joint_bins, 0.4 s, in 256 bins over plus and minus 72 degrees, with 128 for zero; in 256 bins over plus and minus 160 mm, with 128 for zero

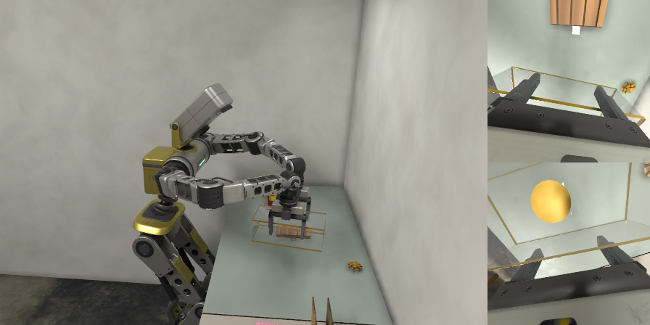R joints 105 44 -101 85 100 -90 -46, 504 -245 171, 0 0 -100, 100 -6 0, 104. L joints 104 -15 -108 40 116 -87 -40, 513 -95 170, 0 0 -100, 100 -6 0, 105. Torso joints 319. Base. Camera 596 -1571 938, -18 92 -35, 98 20 2

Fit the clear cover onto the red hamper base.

128 128 128 128 128 128 128 241 128 128 128 128 128 128 128 242 128 128 128 133
